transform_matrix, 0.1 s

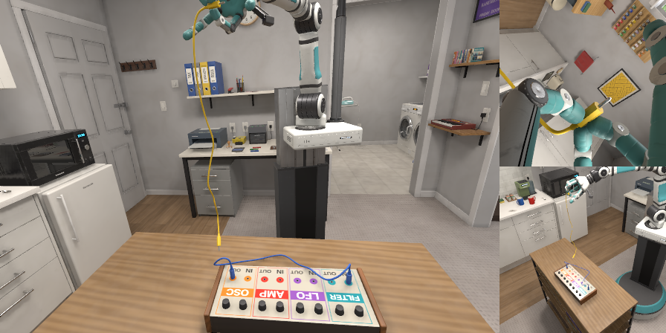R 608 -411 663, 74 -54 -41, 24 -35 90, 7, tips 0 -11 132, 89 -29 145, 7 9 132, -7 10 132, -89 -29 145. Base. Camera 1172 -397 505, -94 7 -33, 10 99 -7
matrix: 0.633 0.243 0.735 0.608 0.763 -0.353 -0.541 -0.411 0.128 0.904 -0.409 0.663; gripper: 0.007; thumb: 0.000 -0.011 0.132; index: 0.089 -0.029 0.145; middle: 0.007 0.009 0.132; ring: -0.007 0.010 0.132; little: -0.089 -0.029 0.145
base: 0.000 0.000 0.000

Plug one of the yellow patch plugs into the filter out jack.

matrix: 0.666 0.228 0.710 0.588 0.735 -0.363 -0.573 -0.430 0.127 0.904 -0.409 0.664; gripper: 0.000; thumb: 0.000 0.003 0.120; index: 0.090 -0.029 0.145; middle: 0.000 -0.001 0.122; ring: 0.001 -0.002 0.121; little: -0.090 -0.029 0.145
